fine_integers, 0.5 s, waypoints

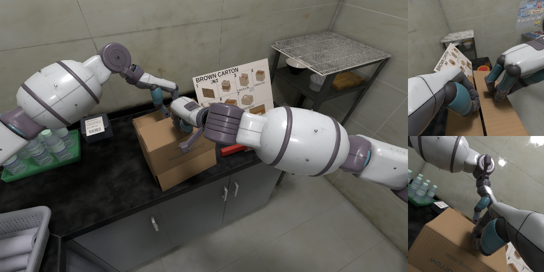R 635 133 252, 35 25 -90, 69 59 43, 0, tips 19 49 151, 30 65 155, 6 64 154. L 693 179 244, -29 -22 -93, -68 73 4, 0, tips 20 -53 152, 28 -63 154, 7 -60 152. Base. Head 6 46. Camera 157 7 704, 70 7 -72, 10 -100 0
63524,13344,25180,12149,25988,5578,0,1856,4891,15112,3043,6479,15520,597,6443,15432,69345,17886,24426,10257,-25826,1410,0,1975,-5254,15176,2825,-6341,15415,681,-6049,15196,0,0,0,986,7991

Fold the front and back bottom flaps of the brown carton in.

62644,12508,26004,12059,26050,5587,2671,2341,2965,15418,2976,8280,15450,596,8050,15475,70927,19013,26143,10218,-25814,1402,9040,1855,397,15415,2978,-12226,15579,232,-12245,15764,-3,8,-5,995,7989
